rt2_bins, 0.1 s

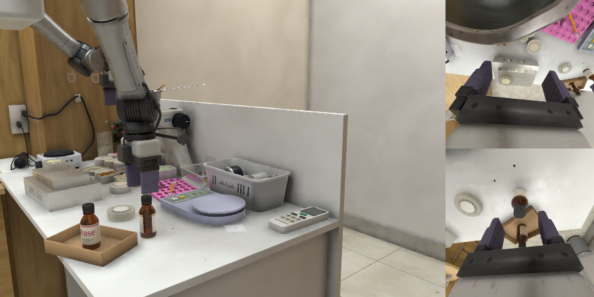R 173 -488 126, 0 0 -100, 0 -100 0, 64. L 308 -40 279, 0 0 -100, 0 -100 0, 94. Camera -186 -1260 364, 60 78 -19, 79 -61 -2

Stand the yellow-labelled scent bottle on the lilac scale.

0 129 128 128 128 128 128 83 128 128 128 128 128 128 0
